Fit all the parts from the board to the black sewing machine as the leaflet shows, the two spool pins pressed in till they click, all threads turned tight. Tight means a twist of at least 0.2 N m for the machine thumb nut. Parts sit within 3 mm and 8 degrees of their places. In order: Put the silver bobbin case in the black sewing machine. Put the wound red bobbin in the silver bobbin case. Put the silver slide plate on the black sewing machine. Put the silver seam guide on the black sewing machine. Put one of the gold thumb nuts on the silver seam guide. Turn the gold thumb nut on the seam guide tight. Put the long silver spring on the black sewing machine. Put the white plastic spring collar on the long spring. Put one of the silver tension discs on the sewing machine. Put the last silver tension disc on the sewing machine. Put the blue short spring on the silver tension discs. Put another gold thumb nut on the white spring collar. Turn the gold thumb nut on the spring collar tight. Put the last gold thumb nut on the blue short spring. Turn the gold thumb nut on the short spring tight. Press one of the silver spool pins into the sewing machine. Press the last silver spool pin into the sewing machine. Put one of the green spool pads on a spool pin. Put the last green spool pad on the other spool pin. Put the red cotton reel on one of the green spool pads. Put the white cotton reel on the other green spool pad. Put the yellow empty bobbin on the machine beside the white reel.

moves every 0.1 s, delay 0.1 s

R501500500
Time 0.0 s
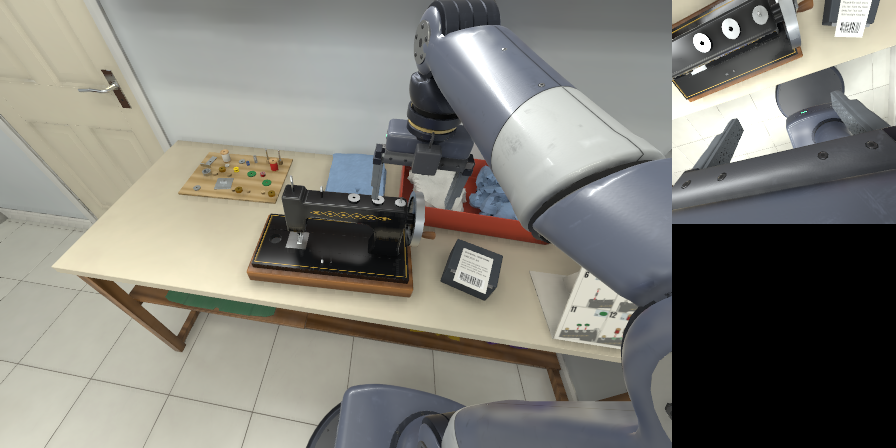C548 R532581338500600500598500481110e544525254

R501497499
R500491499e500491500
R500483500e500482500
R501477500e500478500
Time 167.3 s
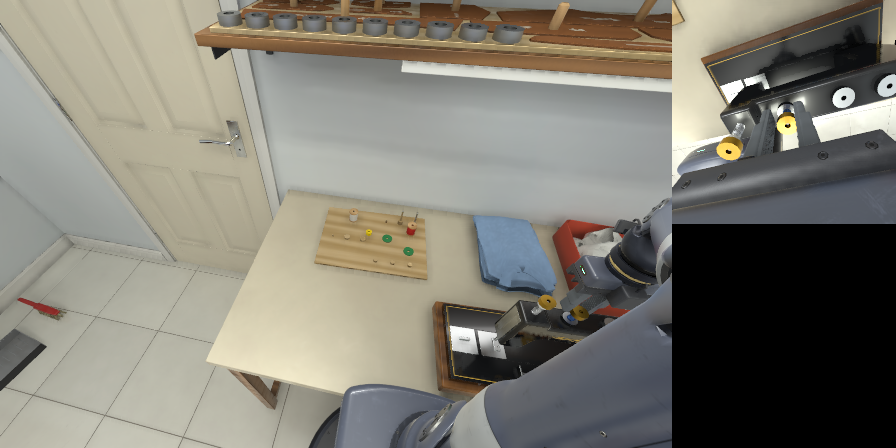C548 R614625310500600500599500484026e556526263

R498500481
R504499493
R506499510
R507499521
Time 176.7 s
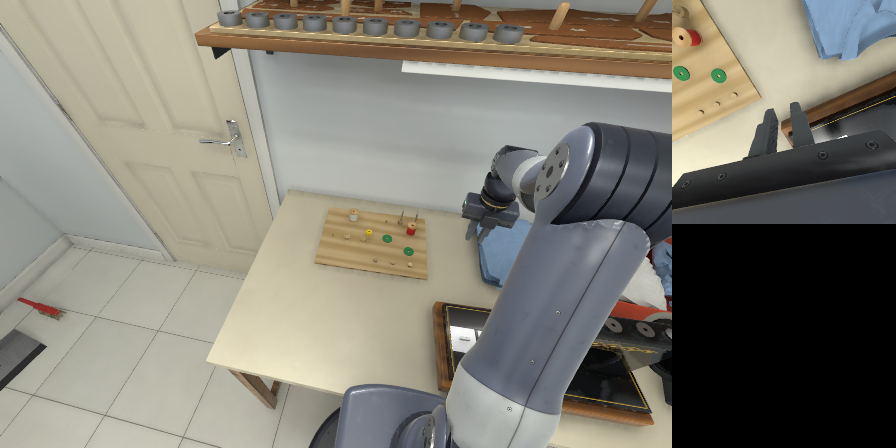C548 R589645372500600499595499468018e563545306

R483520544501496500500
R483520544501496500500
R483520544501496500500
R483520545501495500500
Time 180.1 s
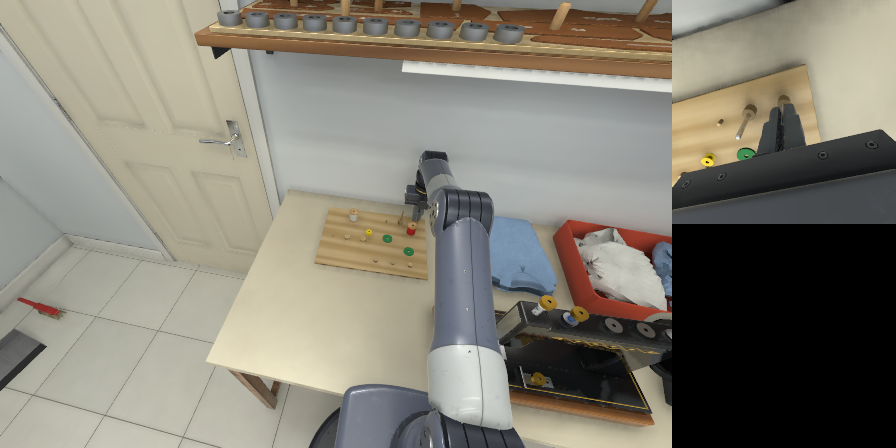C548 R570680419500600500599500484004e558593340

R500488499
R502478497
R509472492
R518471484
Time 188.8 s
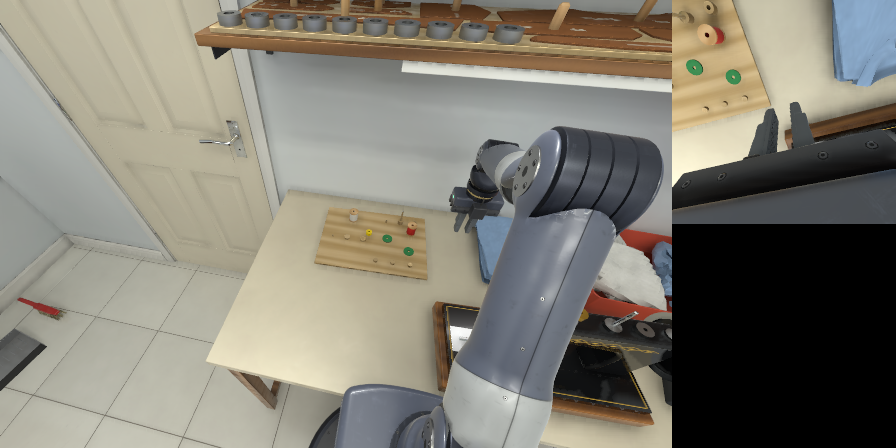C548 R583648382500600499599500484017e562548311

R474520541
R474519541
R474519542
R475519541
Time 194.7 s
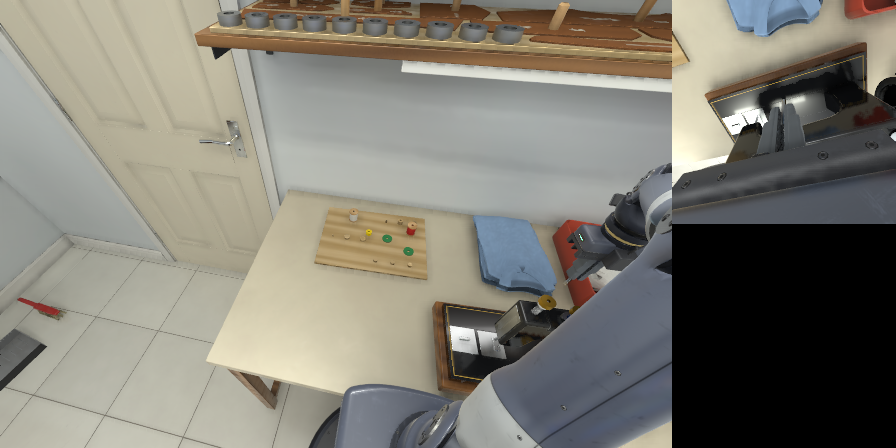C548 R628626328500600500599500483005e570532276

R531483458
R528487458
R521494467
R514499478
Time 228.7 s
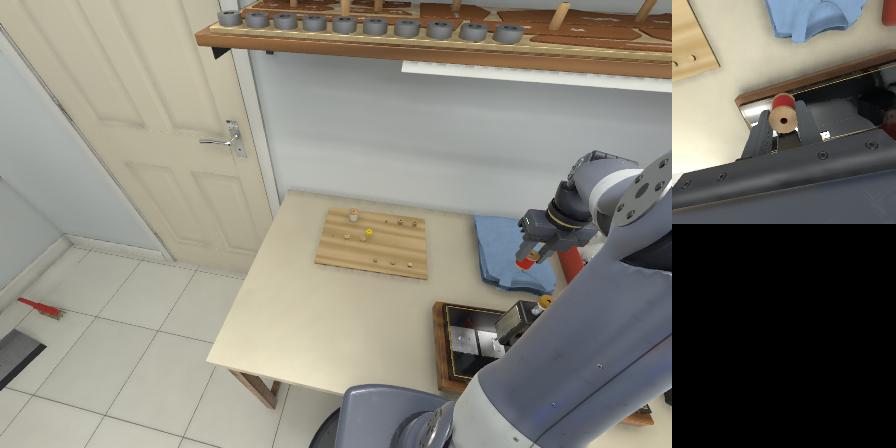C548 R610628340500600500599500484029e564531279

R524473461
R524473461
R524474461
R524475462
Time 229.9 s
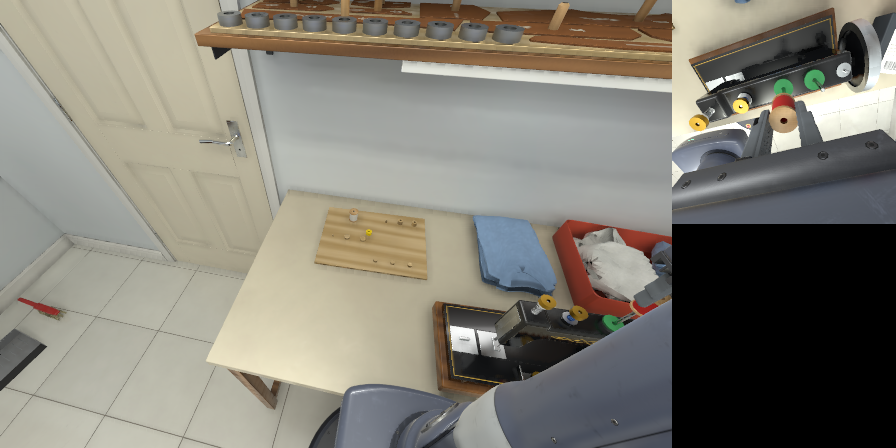C548 R632608305500600500599500484029e561527263

hold
hold
R499500501
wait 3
R500504499
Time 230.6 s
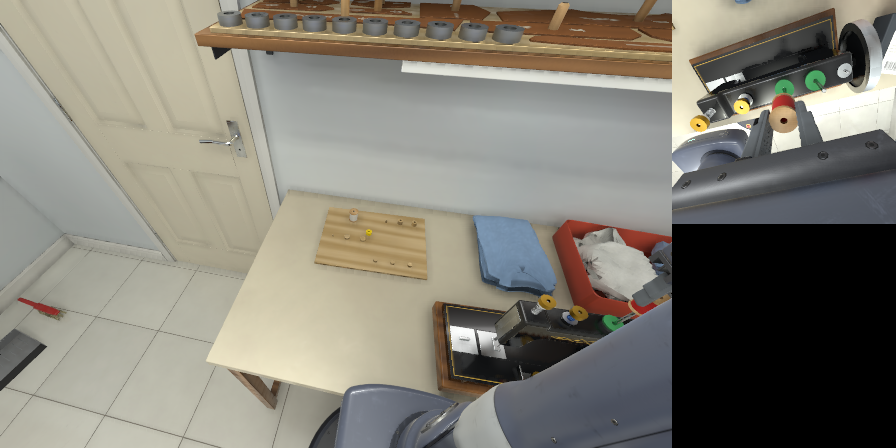C548 R632608305500600500599500484029e561527263

R501507499
R501507499
R500505500
R500507500
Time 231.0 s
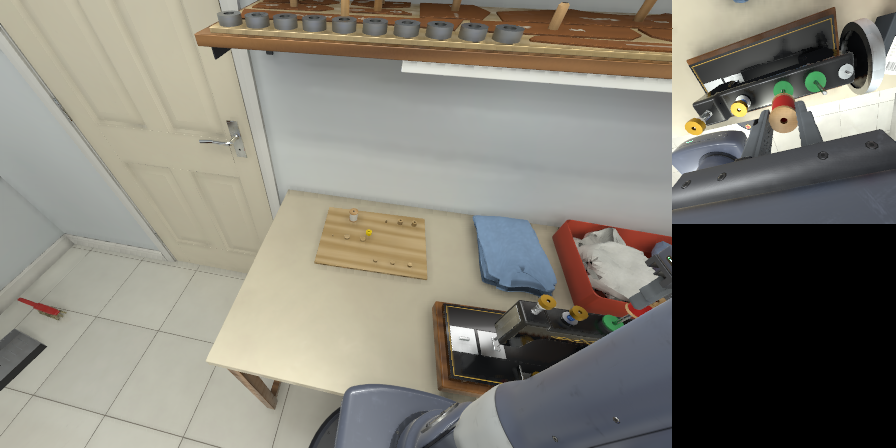C548 R632611305500600500599500484029e562527264

R500510500
R500513500
R499515500
R500516500
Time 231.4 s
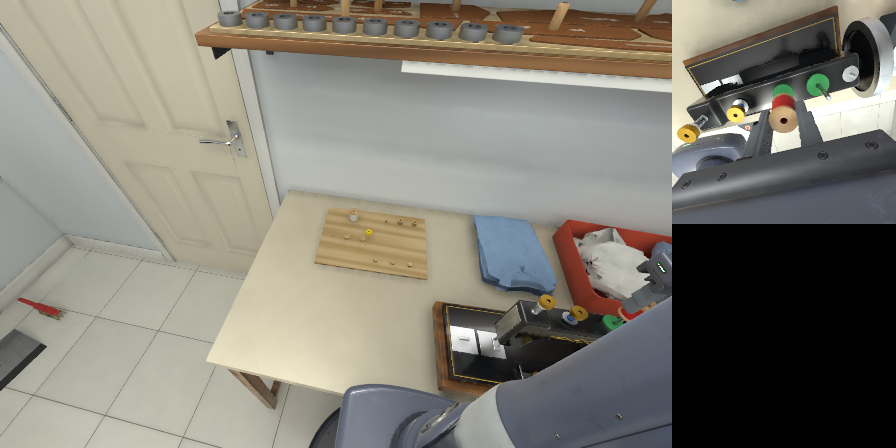C548 R632616305500600500599500484029e564528265

R500515500
R500515500
R500513500
R499507500
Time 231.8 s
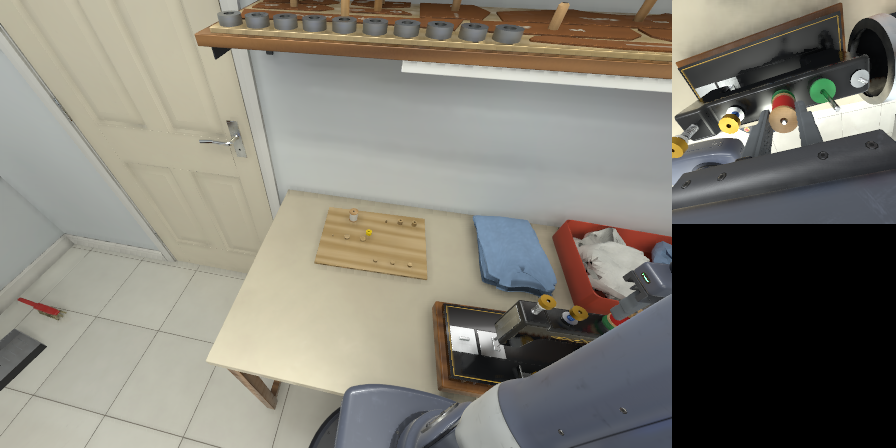C548 R632623305500600500599500484029e566528266

R499502500
hold
R500500500500500501500
hold
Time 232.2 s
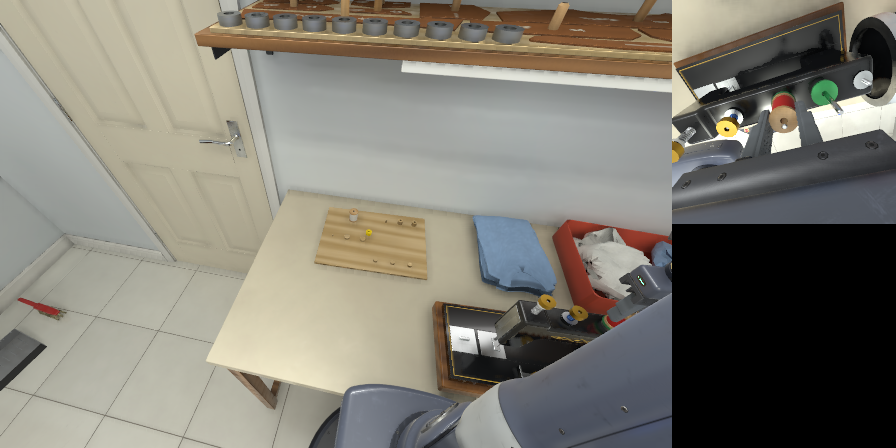C548 R632623305500600500599500484029e566529266

hold
R500500500500500500510
R500500500500500500509
hold
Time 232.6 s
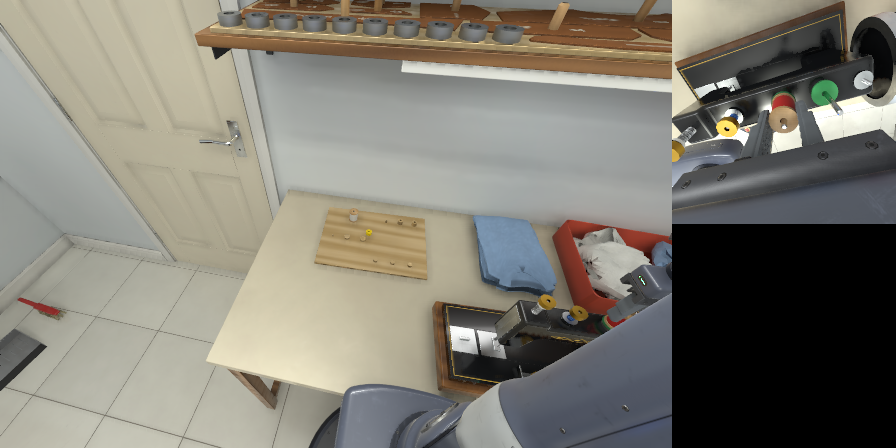C548 R632623305500600500599500484038e566529266

hold
R499498500
R499489500
R500479500
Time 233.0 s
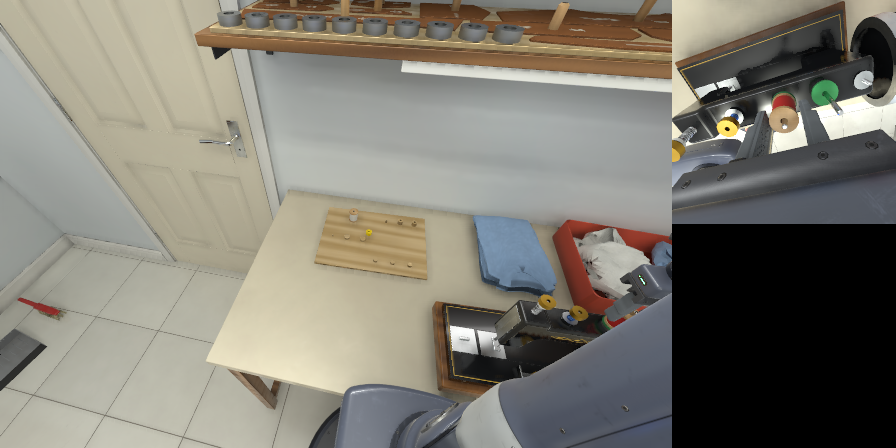C548 R632622305500600500599500484038e566529266

R498473504
R495473510
R485484522
R475499533501500500506
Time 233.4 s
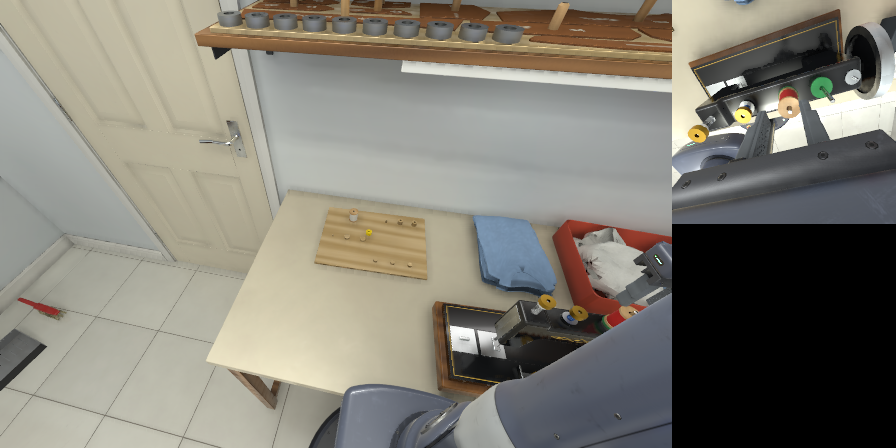C548 R629612310500600500599500484038e562528265

R468512536
R465520533
R464523532501500500500
R465522532
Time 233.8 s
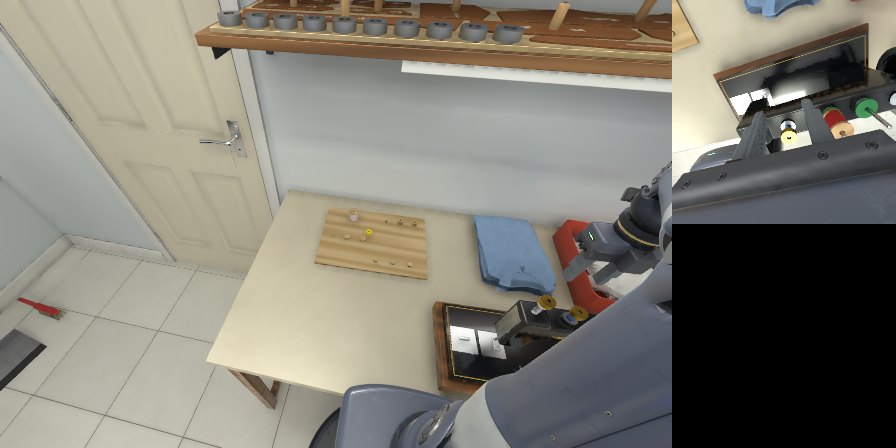C548 R614619325500600501599500484044e559528269

R465522532502500500500
R466521534
R465520535
R465519536501500500500
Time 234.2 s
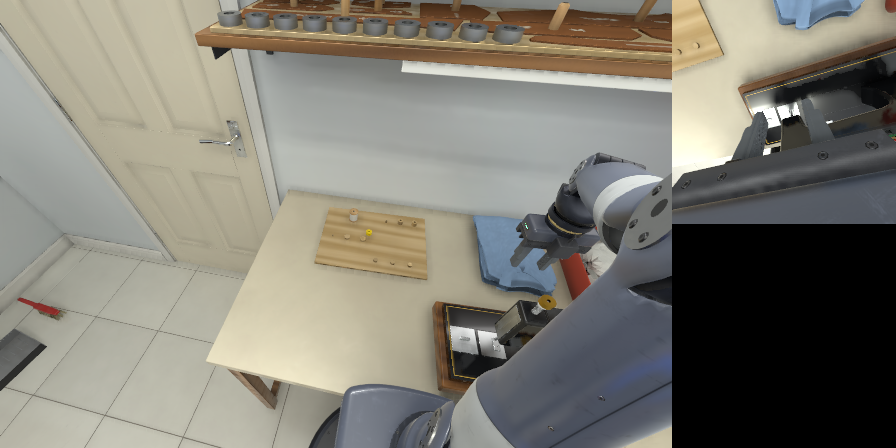C548 R599628340500600502599500484044e559529276

R466518535502500500500
R467518535
R466518536
R466518536502500500500
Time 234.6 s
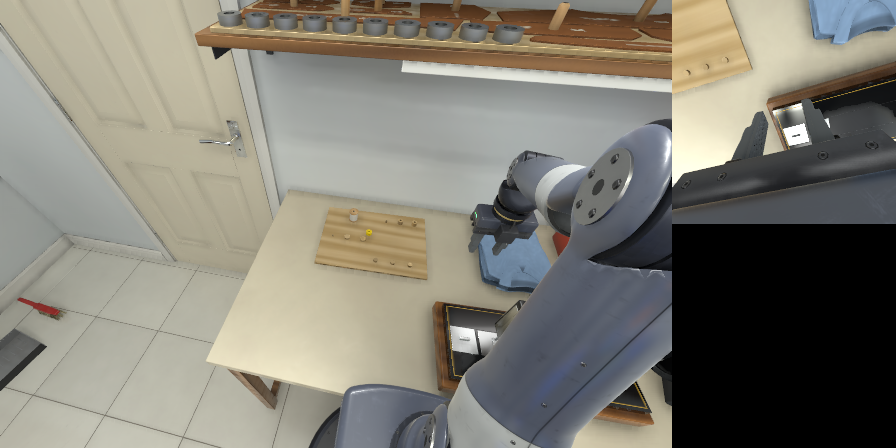C548 R584636355501600503599500484044e557532287

R466517535
R466518535
R466518536
R466518536502500500500
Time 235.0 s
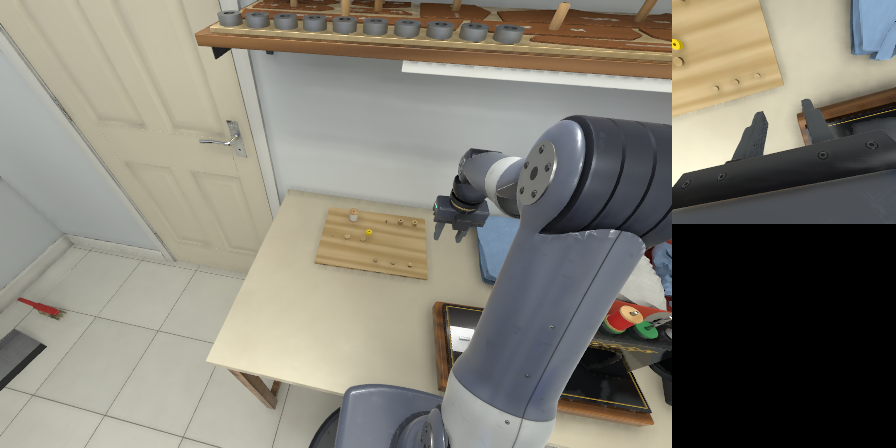C548 R569644371501600504599500484044e554538300

R466517536
R467517536
R467518535
R466518535502500500500
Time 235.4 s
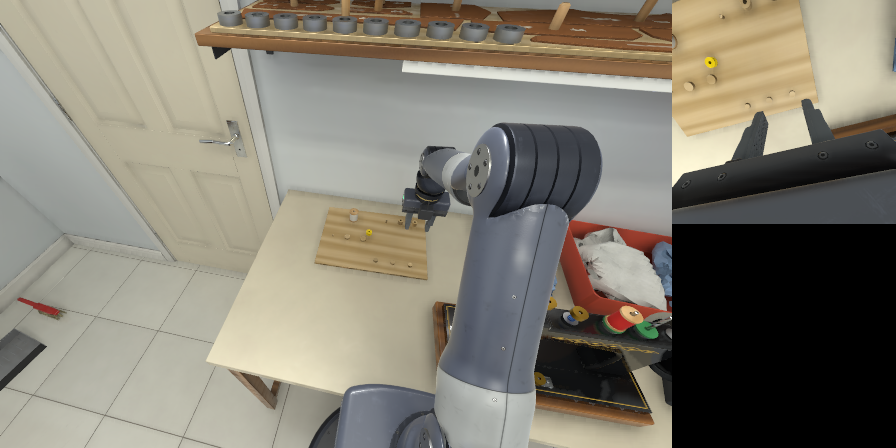C548 R554652387501600505599500483044e548547313

R466517536
R467517535
R467518535502499501500
R466517535
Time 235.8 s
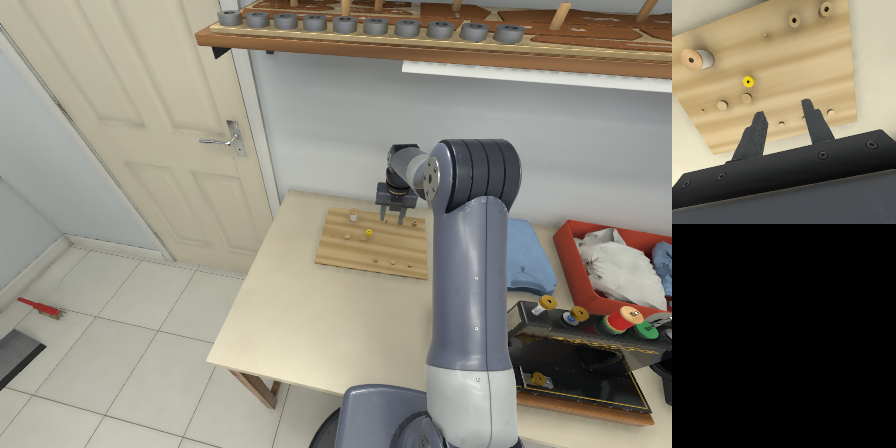C548 R541659400502600507599500484044e543556322

R466517535
R466517536501500500500
R467517535
R469516532502500500500
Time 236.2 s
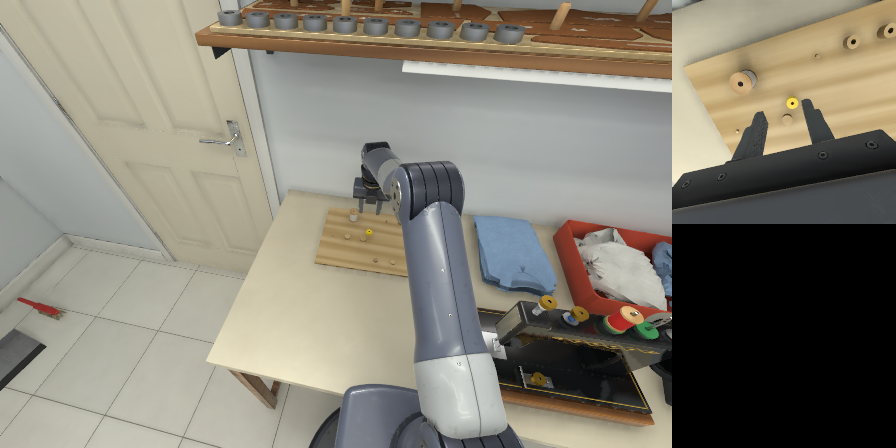C548 R526667416501600508599500484044e536573333

R475513527
R482508519
R491503510
hold
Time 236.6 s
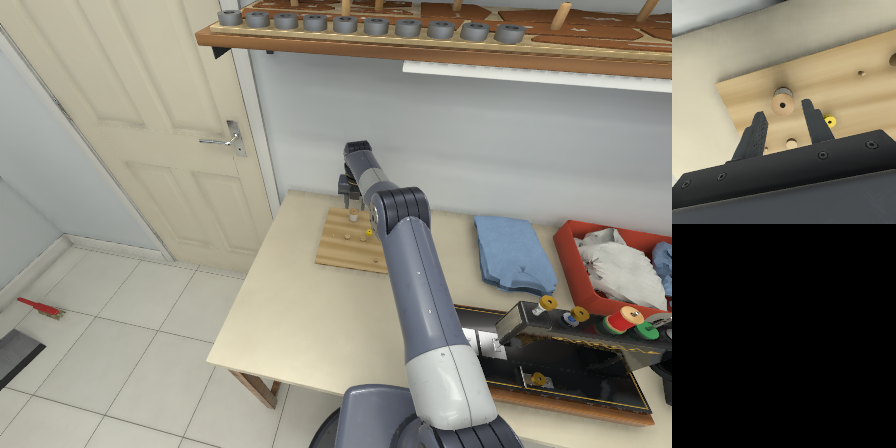C548 R516673426501600509599500484044e530592340

hold
hold
R501499499
hold
R501499498
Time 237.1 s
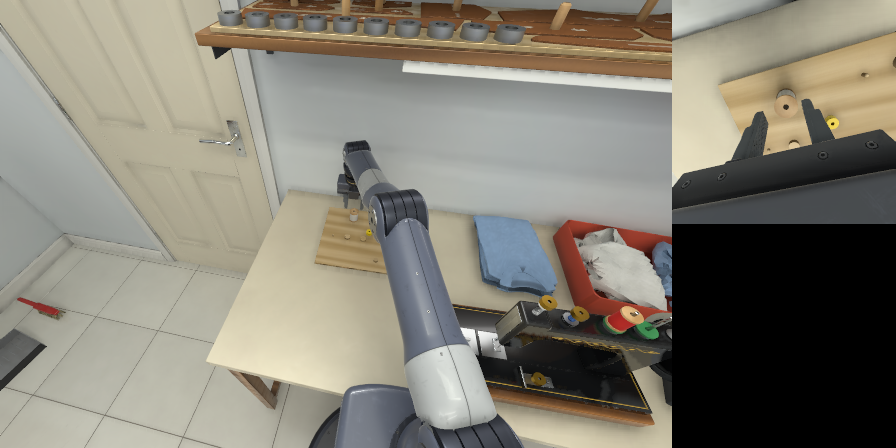C548 R516673427501600509599500484044e529594340

R502498498
R502498498
hold
hold
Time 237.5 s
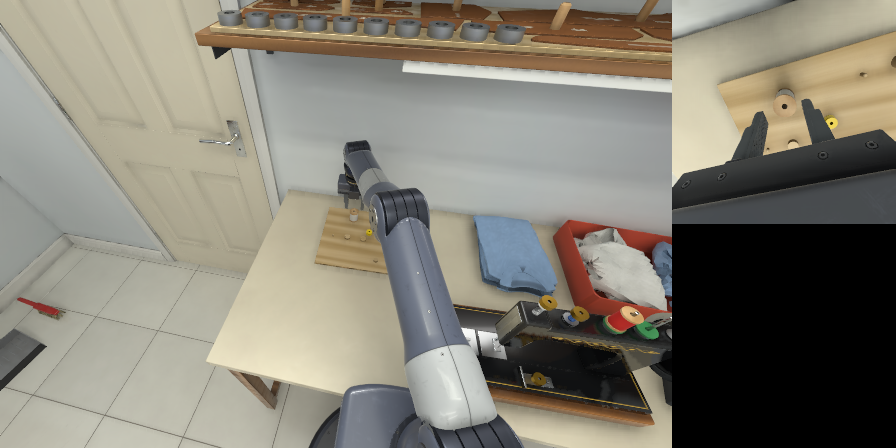C548 R516673426501600509599500484044e530593340

R501507499
R501514498501501500500
R501517498
R500514499
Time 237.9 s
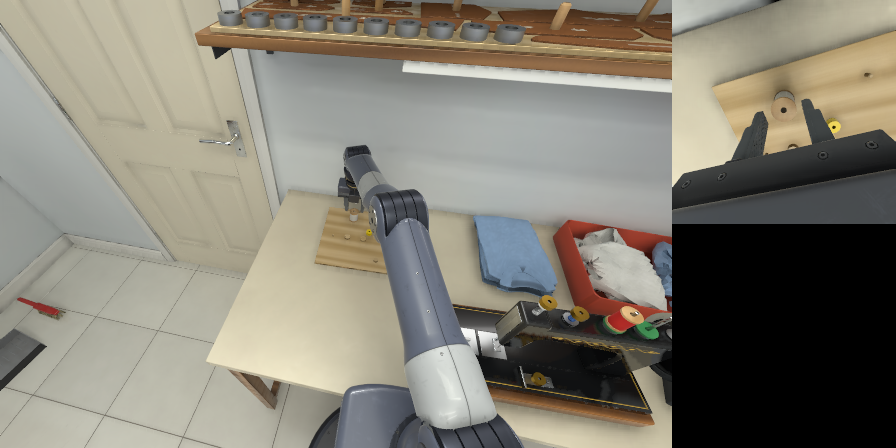C548 R516677426501599510599500483044e530594340

R500514499
R501512499
R501507499
R501501499
